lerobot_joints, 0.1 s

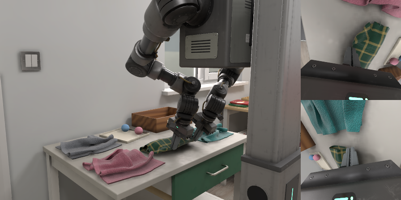R joints 49 32 -120 121 -12 -84 36, 320 -165 35, 50 1 -87, -87 -2 -50, 2. L joints 66 -17 -131 103 -77 -46 132, 308 4 37, 35 1 -94, 94 3 35, 2. Torso joints 867. Base. Camera -420 796 410, 74 -66 -15, -67 -74 0
{"right_j1.pos": 48.6, "right_j2.pos": 31.7, "right_j3.pos": -120.3, "right_j4.pos": 121.2, "right_j5.pos": -11.7, "right_j6.pos": -84.0, "right_j7.pos": 35.8, "right_grip.pos": 2, "left_j1.pos": 65.6, "left_j2.pos": -16.9, "left_j3.pos": -131.1, "left_j4.pos": 102.8, "left_j5.pos": -77.4, "left_j6.pos": -46.4, "left_j7.pos": 132.1, "left_grip.pos": 2, "t1.pos": 867.0, "forward.pos": 0.0, "left.pos": 0.0, "turn_left.pos": 0.0}

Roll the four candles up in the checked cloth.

{"right_j1.pos": 50.7, "right_j2.pos": 30.5, "right_j3.pos": -123.7, "right_j4.pos": 121.3, "right_j5.pos": -11.7, "right_j6.pos": -84.3, "right_j7.pos": 39.0, "right_grip.pos": 0, "left_j1.pos": 65.5, "left_j2.pos": -17.2, "left_j3.pos": -131.1, "left_j4.pos": 103.0, "left_j5.pos": -78.0, "left_j6.pos": -46.3, "left_j7.pos": 132.8, "left_grip.pos": 3, "t1.pos": 866.9, "forward.pos": 0.1, "left.pos": 0.0, "turn_left.pos": 0.0}
